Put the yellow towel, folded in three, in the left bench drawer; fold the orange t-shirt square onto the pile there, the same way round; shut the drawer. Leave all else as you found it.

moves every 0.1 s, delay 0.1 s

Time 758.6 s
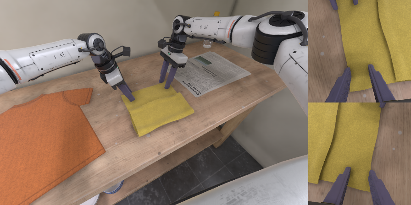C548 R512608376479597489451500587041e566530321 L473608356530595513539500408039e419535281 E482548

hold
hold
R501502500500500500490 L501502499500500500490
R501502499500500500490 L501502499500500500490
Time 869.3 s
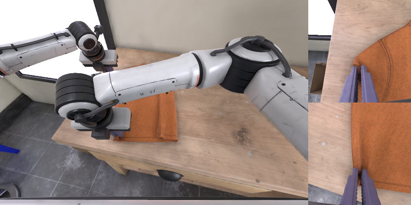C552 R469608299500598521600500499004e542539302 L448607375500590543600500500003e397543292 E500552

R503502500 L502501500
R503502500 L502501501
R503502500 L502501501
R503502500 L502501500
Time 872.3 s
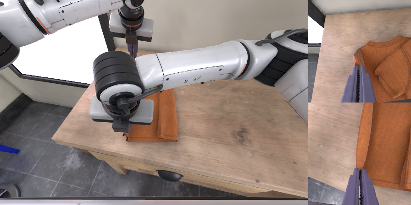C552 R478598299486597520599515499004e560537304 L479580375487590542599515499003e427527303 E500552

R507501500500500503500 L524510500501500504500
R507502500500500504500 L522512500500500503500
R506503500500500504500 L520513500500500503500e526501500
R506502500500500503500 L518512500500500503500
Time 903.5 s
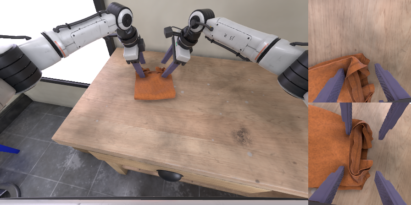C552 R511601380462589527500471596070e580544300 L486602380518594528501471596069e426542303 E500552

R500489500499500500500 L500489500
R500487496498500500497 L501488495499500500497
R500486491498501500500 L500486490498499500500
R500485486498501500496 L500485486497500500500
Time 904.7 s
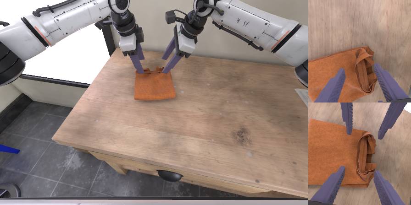C552 R511590372463590522500476597066e584538299 L486590372518595524500476597066e422536303 E500552

hold
hold
R499501497499500500491 L501500497499500500490
R498502494499500500478 L502501493499500500477
R498503493498500500500 L503502491498500500500
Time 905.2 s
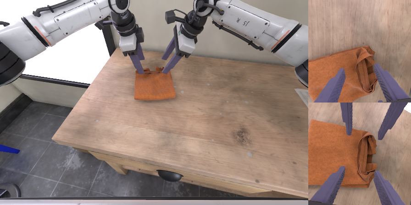C552 R511590371462590521500477597062e584538299 L486590371518596523500477597066e422536303 E500552

R498503492498500500477 L503504490498500500462
R497505492497500500500 L503506490498500500500
R498507492497500500483 L502507490497500500479
R498508493497500500500 L502508492497500500500
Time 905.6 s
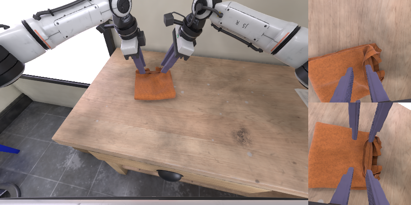C552 R510592368463591518500480598018e584539299 L488592367518596520500479598018e421537302 E500552

R498509494497500500489 L503509493497500500489
R498510496497500500500 L502510495497500500500
R499511498 L501511498497500500500
R500512500499500500500 L500512499
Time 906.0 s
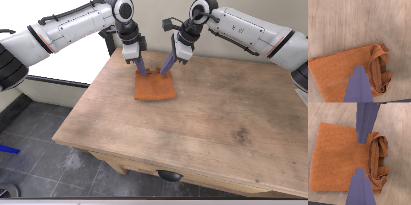C552 R509595365463592515500484599000e584541299 L488596364518597517500483599000e422539302 E500552

R500514501499500500500 L500513500499500500500
R500514501499500500500 L500514501
R500514501499500500500 L500515501499500500500
R500513501 L500514501
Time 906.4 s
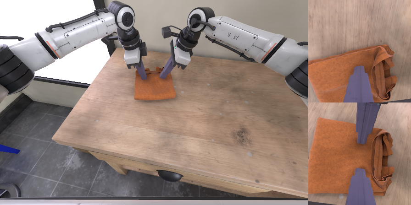C552 R509602366463592513500486599000e583543299 L489602364518597514500486599000e423542302 E500552

R500511501 L500511502
R500506501 L500506502
hold
hold
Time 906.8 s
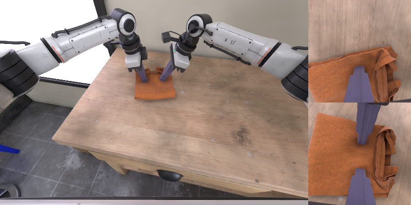C552 R509605366462592513500486599000e582546300 L489606365518597514500486599000e424544303 E500552

R500502501499500500510 L500501500500500500510
R500502501500500500512 L500502500500500500512
R500501502503500500500 L499501502503500500500
R501501502505500500510 L499500503505500500518
R501501502506500500500 L500500503505500500500e492498498
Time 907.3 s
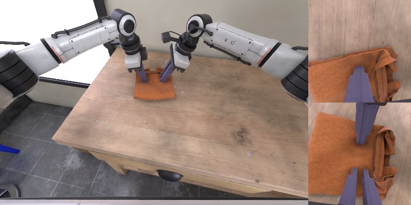C552 R509605367462592514500485599012e582546299 L489606365518597515500484599000e423544302 E500552

R500501503505500500506 L501501503505500500506e494498499
R500501504504500499500 L500500503504500500500e495499499
R501501503503500499505 L500501503503500500506
R501501504 L500501504502500500500
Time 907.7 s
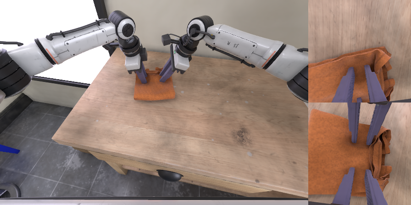C552 R509605368463590521500477597024e585546299 L488605366518596523500477597024e420543302 E500552

R501501504502500500506 L501501503502500500506
R500501505 L501500504
R500502504502501500506 L500501503501500500506
R500501504501501500500 L500501504
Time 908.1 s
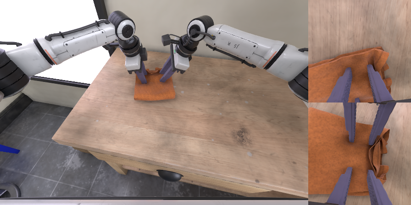C552 R509604369463590523500475597035e585546299 L489605368518595525500474597036e420543302 E500552

R501502503499500500506 L500501504500501500505
R500502504498500500500 L501501504498501500500
R500503504497500500506 L501502504497500500506
R500502505497500500500 L500502505497500500500
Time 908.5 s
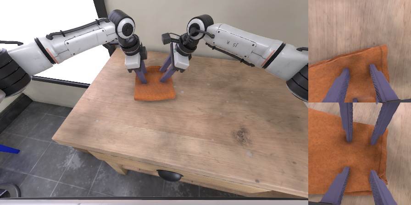C552 R509604370462590523501476597046e584545299 L489604369518595524501475597046e421543302 E500552

R500502504497500500506 L500502504497500500506
R501502504498500499500 L500502504497500500500
R500503504498500499506 L501502504497500500506
R500503505497500500500 L501502505497500500500
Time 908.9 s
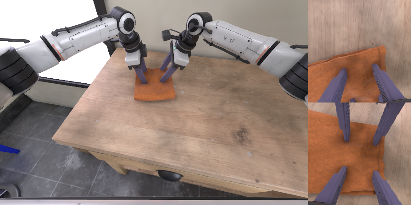C552 R509604372462591519501480598058e580545300 L488605371518596519500480598058e425543303 E500552

R500503505496500500506 L500502504497500500506
R501502505497500500500 L500502505497500500500
R500503504497500499506 L500502504497500500506
R500503505498500499500 L501502504498500500500
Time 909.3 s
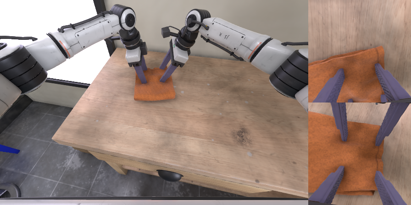C552 R509604374462592513500486599070e575544302 L488605372518597514500485599070e430542304 E500552

R500503504498500500500 L501502504498500500500
R501502504498500500500 L501502505497500500500
R500502504498500500500
R500502503 L500501503499500500500
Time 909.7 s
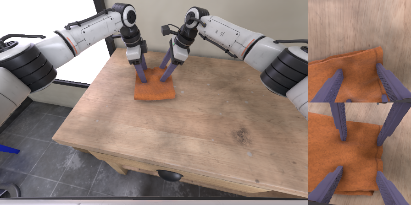C552 R509605375462592509500490600076e570544303 L489605374518598510500490600076e436542304 E500552

L500501502
hold
hold
R500498502 L500497501
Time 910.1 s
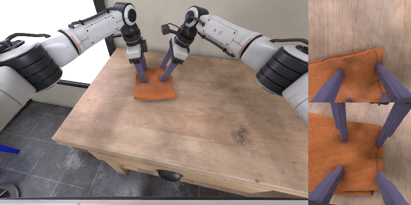C552 R509605375462592508500491600076e568544303 L489605374518598508500491600076e438541304 E500552

R500494501501500500497 L500493500501500500497
R500490500501500500496 L500490499501500500496
R501488499501500500507 L500489499501500500508
R500489497 L500488497
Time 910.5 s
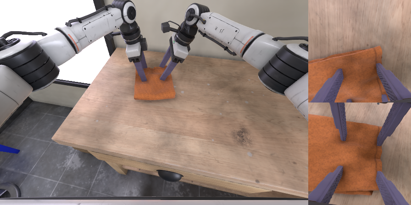C552 R509602375463592509500490600076e569542303 L488603374518598509500491600076e436540304 E500552

R500490495500500500497 L500489496500500500504
R501491492 L500491492
R501492488501500499490 L500493487501500500490
R501493480 L499493480
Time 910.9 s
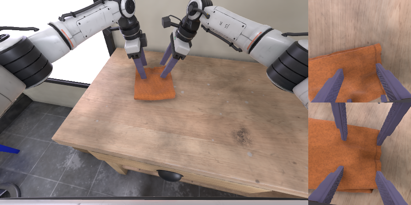C552 R510598373463592510501490599073e573541302 L489598372518598510500490599074e433539304 E500552

R502493472500500499490 L499494472500500500484e473497496
R503494466500500499500 L500494466
R502495463500500499494 L499495464500500500494
R502496465 L499496466
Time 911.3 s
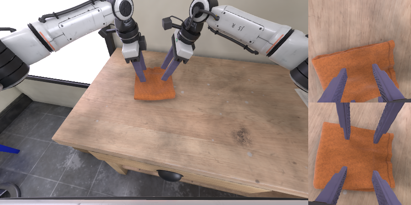C552 R510595362464593511501488599057e585540299 L488595360518598512500488599058e421538302 E500552

R502497470499500499497 L499497469499501500496
R501500476 L499499476
R501502482500499499500 L500502482499500500500
R501504486 L500504486
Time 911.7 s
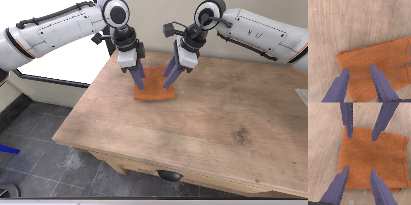C552 R511593348466593512501488599048e593540296 L488594347518598512501487599048e412539300 E500552

R501505489499500499497 L500505489499500500497
R500506491 L500506491
R500507493 L500507493
R500507495 L500507495500500500500
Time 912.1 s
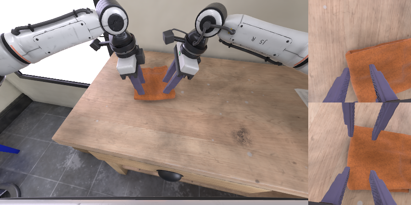C552 R511595343467594512500488599045e596541294 L488596342518598512500488599045e410540299 E500552

R501506497500500499500 L500506497
R501504498 L499504499
hold
hold
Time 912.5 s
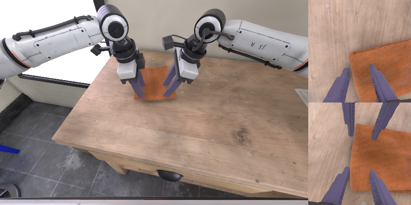C552 R511598342468594512500488599045e596542294 L488598340518598512500488599045e409542298 E500552

hold
R500503500 L500504500
R500507500 L500508500
R500511501 L500510500e500501500
R500512501e500501500 L500511500
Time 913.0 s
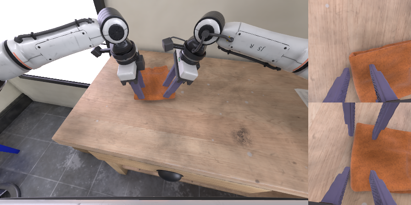C552 R511599341468594511500488599045e596542294 L487600340518598512500488599045e409543298 E500552

R500512501 L500512500
R501512501 L500512499
R501511501 L500511500
R500509501 L500509500
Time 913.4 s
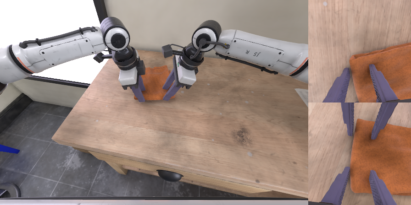C552 R512605342468594511500488599045e596543294 L487605340518598512500488599045e409544298 E500552

R500505500 L500505500
hold
R500502500500500500497
R500502500500500500509 L500502500
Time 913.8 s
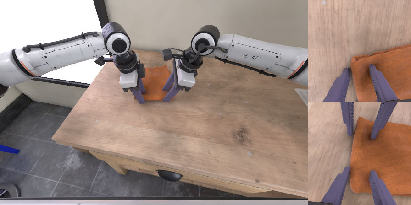C552 R512607342468594512500488599045e596544294 L487607340518598512500488599045e409545298 E500552

R500502500499500500490
R500502500499500500509
R500502500500500500490
hold
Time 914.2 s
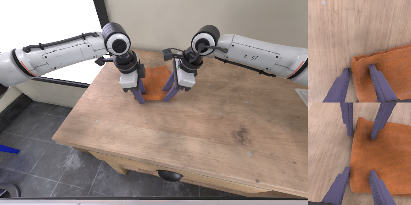C552 R511607342467594512500488599044e596545294 L487607340518598512500488599045e409545298 E500552

R500502499499500500500
R500502499499500500510
hold
hold
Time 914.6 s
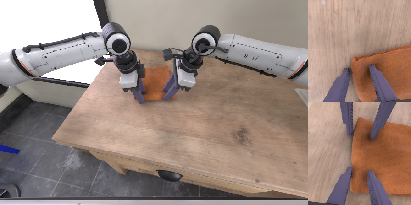C552 R512606342467594512500487599035e597545293 L488607340518598512500488599045e409545298 E500552

R500502500 L500501501500500500490
R500502502499500500490 L500501501500500500485
R500502502499500500490 L500501502
R500502502500500499490 L500502502499500500490
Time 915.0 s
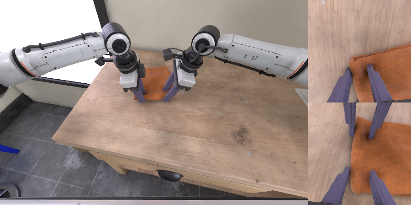C552 R511607343467594512500488599045e597545294 L487607341518598513500487599030e409545298 E500552

R501502502 L500502502
R501502503499500500490 L500502502499500500494
R500502502499500500490 L500502502
R500502501499500500490 L500502502500500500494
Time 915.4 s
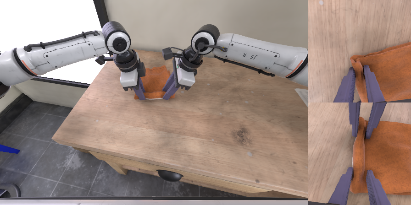C552 R512606344467594512500487599025e596545294 L488607342518598512500488599020e409545298 E500552

R501503501499500500490 L500502502
R501503502499500500490 L500503502500500500495
R501503502499500499493 L500503503
R501503501500500499493 L499503503499500500495
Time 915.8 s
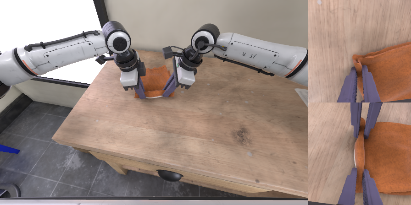C552 R511606345467594512500488599011e596545294 L488607342518598513500487599012e410545298 E500552

R501503502 L499503503
R501503503
R501503503 L499504502
R501503503 L499504503
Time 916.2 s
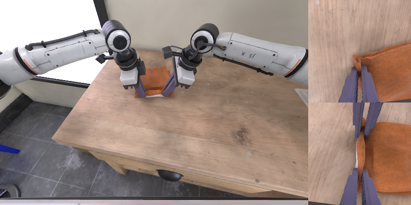C552 R511606345467594512500487599009e595545295 L488607343518598512500488599009e410545299 E500552

R501503503 L499504503
L499504503500500501500
R501503502
hold
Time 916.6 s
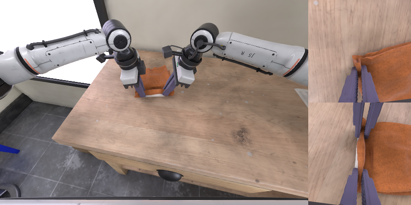C552 R511606346467594512500487599009e595545295 L488607344518598512500488599009e410545299 E500552

hold
hold
R501498502499500500500 L499498502499499500500
R501493503498499500500 L499493504
R500489504498499499500 L500490505498498501500
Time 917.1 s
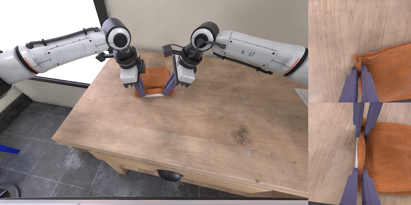C552 R512605346467594511500488599009e595544295 L488605344518598512499488599008e411545299 E500552

R500486504498499499500 L500487504498498501500
R501484504498498500500 L500484504498498501500
R500483504498497500500 L499483504498498501500
R500483504498498500500 L500482505498498501500
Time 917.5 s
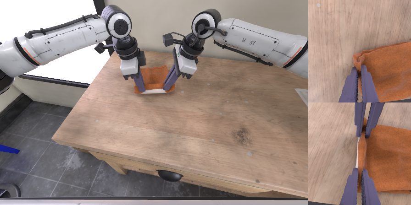C552 R512600348467594508497491600009e593542296 L488600346517598509497491600008e413542300 E500552

R500482505498498500500 L500482505498498500500
R500480505498498499500 L500481505498498500500
R500480505498498499500 L500481505498498501500
R500479507498499499500e495494503 L500480507498499501500e509485503
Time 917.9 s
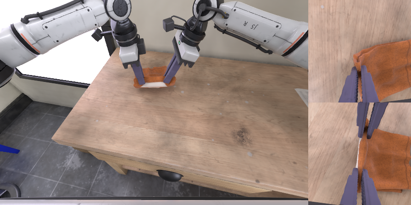C552 R512591350468595503494495600008e589538298 L488591348516599506494495600008e416538301 E500552

R500479508 L501478508
R501479509498500499500e489484503 L500478508499499501500
R500478509e487483504 L500478508499499501500
R501478508499499499500 L501478508499499500500
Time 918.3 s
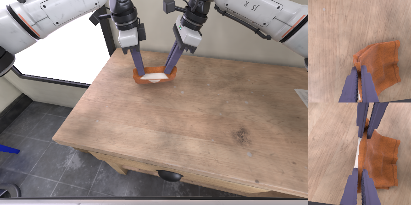C552 R512582353468595500493497600008e584534299 L488582352515599504493497600008e420532302 E500552

R501479507499499499500 L500479507498499500500
R500478506499500499500 L500478506
R500479504499499499500 L500480504499500501500
R501481502499498500500 L500481502499498501500
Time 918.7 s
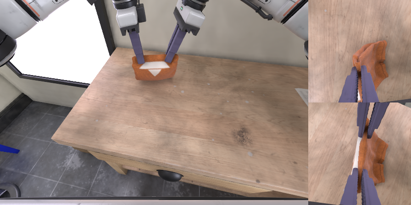C552 R512572356469595499492499600008e579527301 L488573354515599502492499600008e426526303 E500552

R502483501499496500500 L502482500500496500500
R503484499500495500500 L503484497500495500500
R504484498500494500500 L504485495500494501500
R506486497500494499500 L507486493500494501500
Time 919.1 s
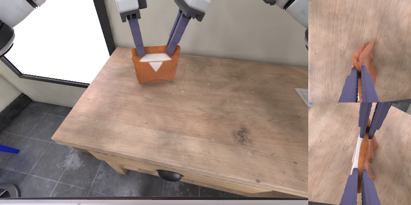C552 R513563356469595496486500599008e575522301 L489564354514599502486500599008e429522302 E500552

R507487497500494499500 L508487492500494500500
R507487497500495500500 L508488492500494500500e501490498
R507489497500495500500 L508489491500495500500
R507490497500495500500 L508490491499496500500
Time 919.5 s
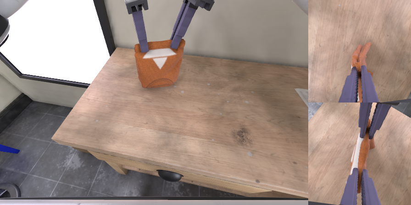C552 R516558355470595493477500597008e574520300 L492559350514599504477499597008e430519302 E500552

R506492497499496500500 L506492492499496500500
R504495498 L503495495
R501499499500499500500
hold
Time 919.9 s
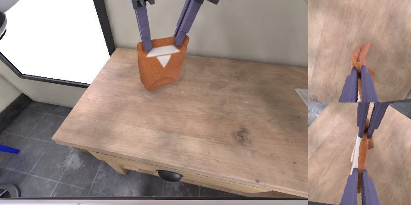C552 R518555354470595491473500596008e574518300 L495556348513599504473500596008e431517301 E500552

L500500500
hold
hold
hold
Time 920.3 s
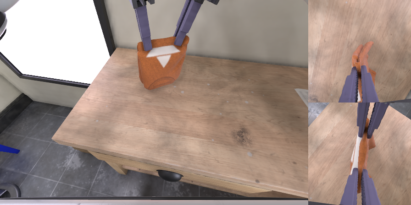C552 R518555354470595491473500596008e574518300 L495556348514599504473500596008e431517301 E500552

hold
hold
hold
hold
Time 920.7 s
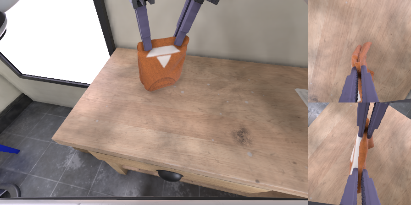C552 R518555354470595491473500596008e574518300 L495556348514599504473500596008e431517301 E500552

hold
hold
hold
hold
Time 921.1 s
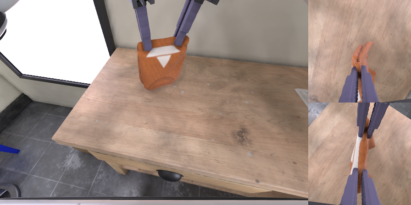C552 R518555354470595491473500596008e574518300 L495556348514599504473500596008e431517301 E500552

hold
hold
hold
hold
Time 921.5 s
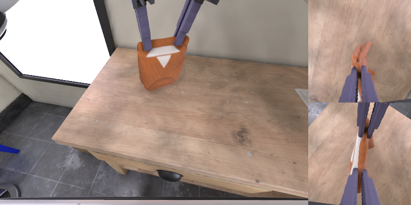C552 R518555354470595491473500596008e574518300 L495556348514599504473500596008e431517301 E500552

hold
hold
R504500497500497500500 L505500494500497500500
R509500494500494500500 L511500489500494500500
R511499492500492500500 L514500486500492500500
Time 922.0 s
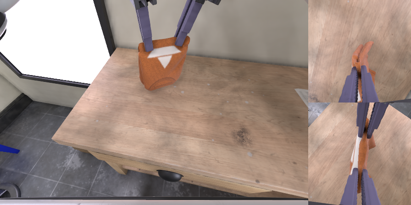C552 R519556353471595490470500595008e575518300 L496556346514599504470500595008e431517301 E500552

R512499491500491500500 L514500484500491500500
R512500490500490500500 L515500483500491500500
R512500490500490500500 L516500482500490500500
R512500490500490500500e510495496 L517500481500490500500
